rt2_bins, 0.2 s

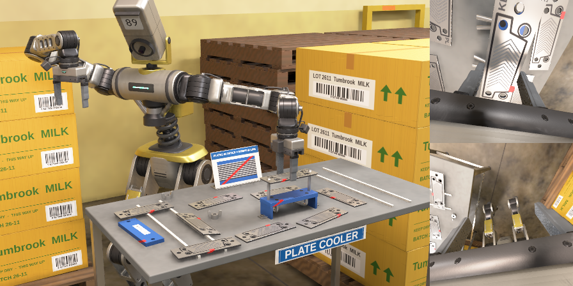R 398 -69 328, 0 0 -100, 0 -100 0, 110. L 206 632 126, 0 0 -100, 50 87 0, 57. Base. Camera 1738 1299 658, -83 -50 -25, -51 86 -2

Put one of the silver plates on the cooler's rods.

0 128 128 128 128 128 128 0 128 128 126 128 128 128 165 128 128 128
